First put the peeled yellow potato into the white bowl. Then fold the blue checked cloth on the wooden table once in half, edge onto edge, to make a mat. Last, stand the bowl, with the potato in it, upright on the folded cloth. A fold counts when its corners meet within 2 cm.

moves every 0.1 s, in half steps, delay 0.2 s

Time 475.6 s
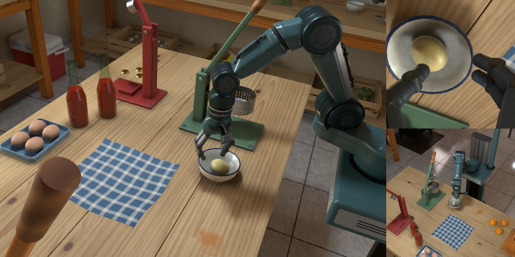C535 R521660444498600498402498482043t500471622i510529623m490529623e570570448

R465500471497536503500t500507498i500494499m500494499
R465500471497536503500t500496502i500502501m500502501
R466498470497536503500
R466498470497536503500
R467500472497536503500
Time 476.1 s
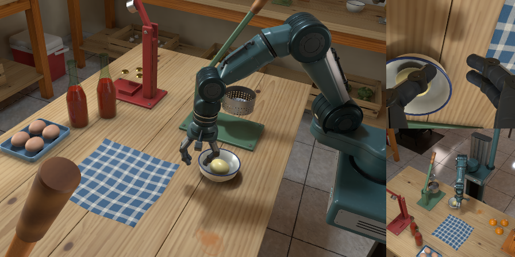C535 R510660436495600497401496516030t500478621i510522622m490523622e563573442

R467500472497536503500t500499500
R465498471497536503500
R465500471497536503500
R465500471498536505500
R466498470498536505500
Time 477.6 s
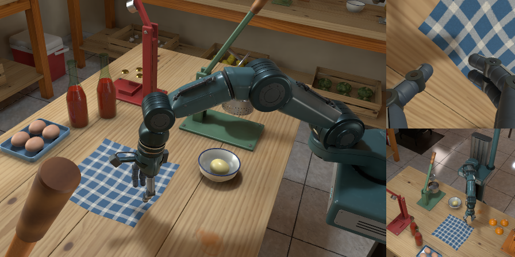C535 R476664409486599500463495593036t500474622i510524623m490524623e540594420

hold
R503496501
hold
hold
R503512501
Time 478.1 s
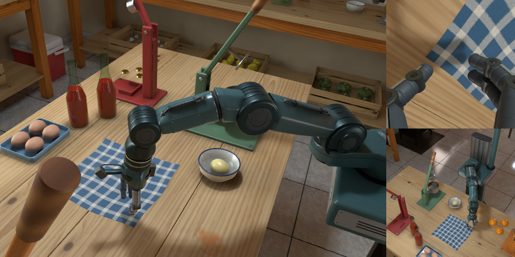C535 R471668404485599500466495594036t500474622i510524623m490524623e536603416

R503526501
R504528500
R504524500
R505520502
R503518503
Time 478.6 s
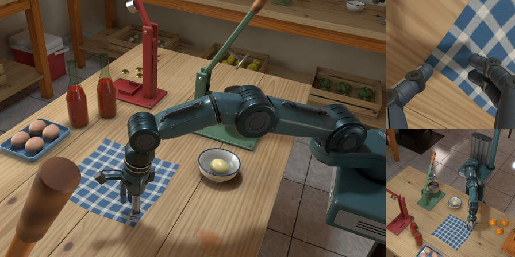C535 R471672404485599500466495594036t500474622i510524623m490524623e535605416

R504518500
R504516500
R504508500
hold
hold
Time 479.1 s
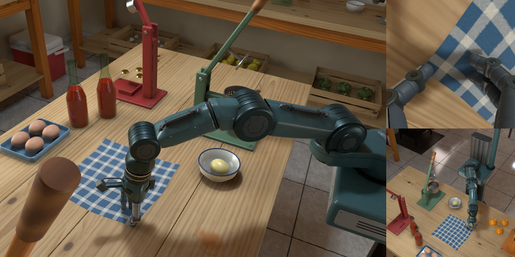C535 R471678404485599500466495594036t500474622i510524623m490524623e535608416

R502502506t500505500i500495500m500495500
R501502508
R501502508i500495500m500495500
R499502509t500505500i500495500m500495500
R500502511t500505500i500495500m500495500
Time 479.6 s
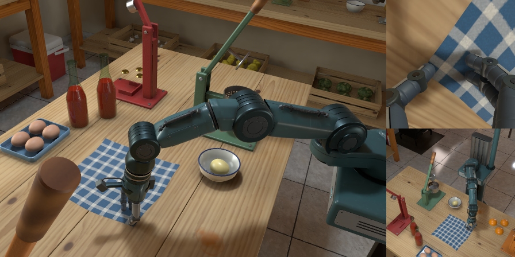C535 R471678405485599499466496594029t500477622i510521623m490521623e535608416

R500502511t500505500i500495500m500495500
R501502513t500505500i500495500m500495500
R500502511t500505500i500495500m500495500
R500502511t500505500i500495500m500495500
R502502510t500505500i500495500m500495500
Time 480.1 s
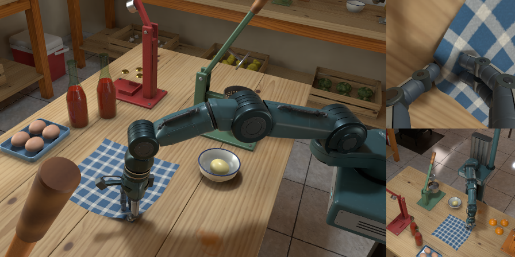C535 R470678406485599499466496594018t500482622i510514623m490514623e534609417

R502502510t500505500i500495500m500495500
R502502510t500505500i500495500m500495500
Rt500505500i500495500m500496500
Rt500505500i500495500m500496500
Rt500505500i500495500m500496500
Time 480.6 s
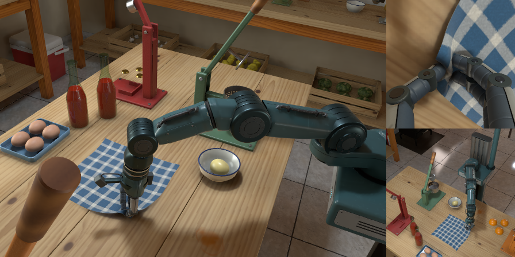C535 R469678408485599499466495594004t500488622i510507623m490507623e534610418

Rt500505500i500494500m500496501
Rt500505500m500496501
R504502500t500506499m500495500
R503500501t500504499m500497500
R501490508t500509496i500492496m500494497
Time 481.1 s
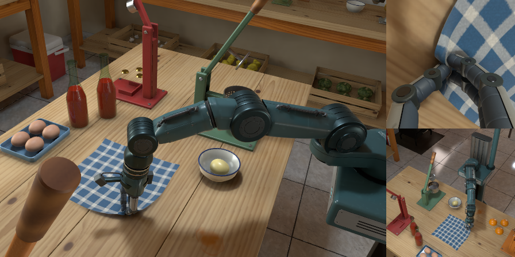C535 R469678409485599500466495594000t500492624i510503625m490503624e534610418

R497476519501500502500t500514493i500488494m500490495
R492466538500502506500t500517491i500485492m500487493
R489462552498504512500t500513494i500488495m500491496
R488462557498504512500t500509496i500491496m500494497
R487466557500504511500
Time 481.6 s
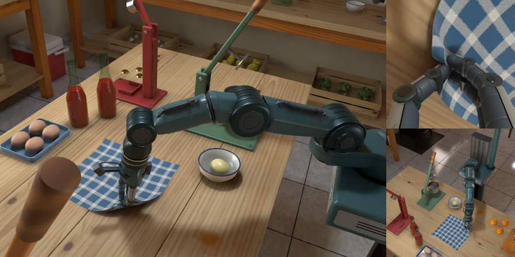C535 R467673414482598500467494594000t500493623i510503624m490502624e534608420

R485472560500506511500
R487476564500508511500
R490486567500510511500
R492494566499512509500
R495500567499512507500
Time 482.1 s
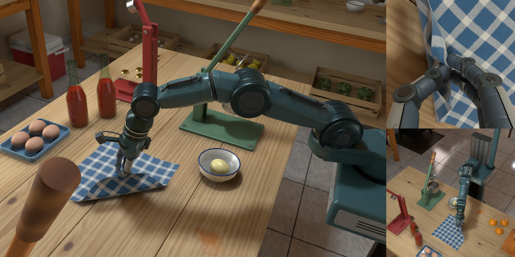C535 R462665431472596501474491596000t500493623i510503625m490502624e536602430

R496506569499514507500
R497510568500516506500
R499510567500516506500
R504508568498516505500
R506510567498516505500
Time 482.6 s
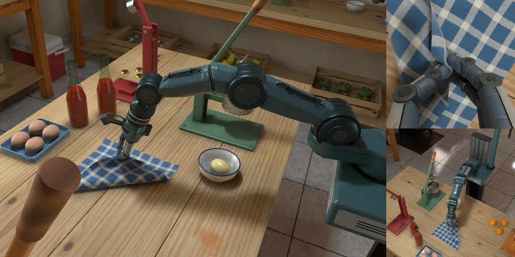C535 R460667449466594505487490599000t500493623i510503625m490502624e536603439

R509510565500518504500
R513508557498518501500
R524502531493522494500
R533498506491526489500
R535496486489528483500
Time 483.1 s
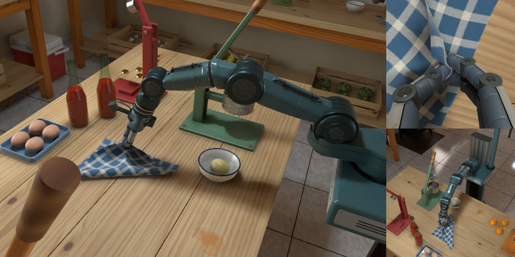C535 R462670466466594508504493600000t500493623i510503625m490502624e537605448

R537496480488528481500
R537496480489528483500
R540496482489530483500
R537496480489530483500
R536498481491530484500
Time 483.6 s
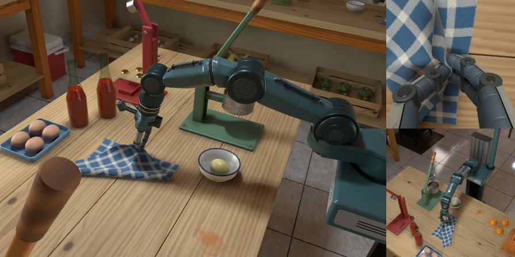C535 R471669462482598505530500595000t500493623i510503625m490502624e537603447

R537498485494530485500
R538496487495532487500
R538496487496534491500
R539498489497534493500
R539498490496534495500
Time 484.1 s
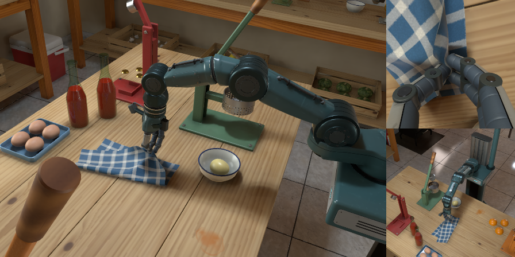C535 R480669457497600501557501582000t500493623i510503625m490502624e538600445

R539498495497534499500e518466501
R539498495500532500500
R535498496500528500500
R520498496499518498500
hold
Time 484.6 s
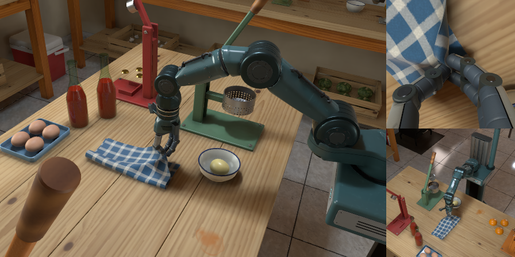C535 R490669455499600500580500560000t500493623i510503625m490502624e543590443

R503500501
hold
hold
R501510497
R499524492
